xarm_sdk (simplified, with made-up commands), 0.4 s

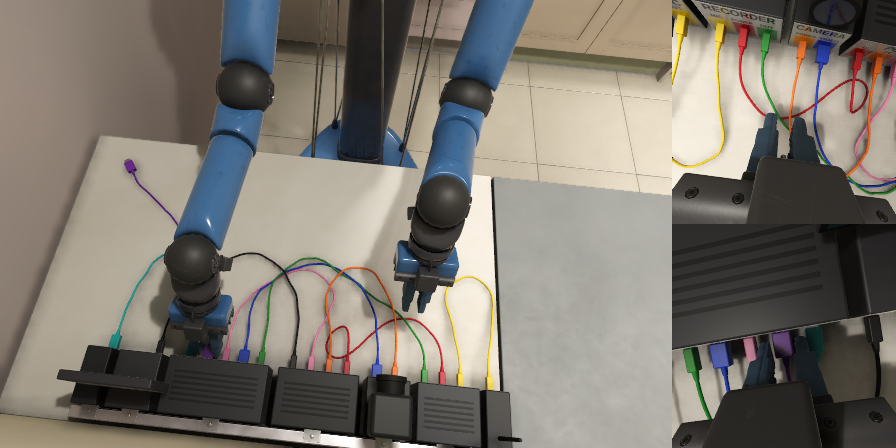R 742 -252 39, 43 0 -90, 0 -100 0, 24. L 637 106 116, 43 0 -90, 1 -100 0, 16. Base. Camera 849 -33 888, -41 -2 -91, -11 99 3
right.set_servo_cartesian([742.0, -251.7, 38.7, -179.8, -25.7, 0.2])
right.set_gripper_position(213)
left.set_servo_cartesian([637.0, 106.1, 116.3, 179.8, -25.7, 0.6])
left.set_gripper_position(145)
base.move(0.0, 0.0, 0.0)

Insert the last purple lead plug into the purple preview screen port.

right.set_servo_cartesian([737.9, -254.8, 62.2, -179.8, -25.7, -2.1])
left.set_servo_cartesian([637.4, 106.1, 116.0, 179.7, -25.5, 0.6])
base.move(0.2, 0.0, 0.0)
